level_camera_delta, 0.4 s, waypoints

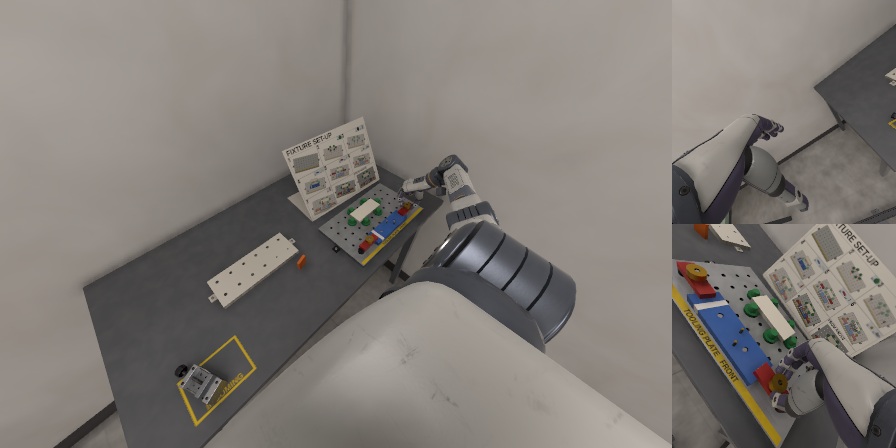R 291 654 654, 0 100 0, -92 0 38, 24, tips 15 24 125, 23 64 125, 6 63 126, -10 40 66, -21 39 59. L -561 237 -238, 0 100 0, 71 0 -71, 96, tips 15 12 123, 21 -106 124, 4 -106 125, -13 -107 122, -28 -104 102. Base. Head -45 50. Camera 721, 0 77 64, 100 0 0

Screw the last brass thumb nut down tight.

R500500500500519499483t500511498i499493498m500493497r500500495l501501496 L500500500 B500500500 E501500
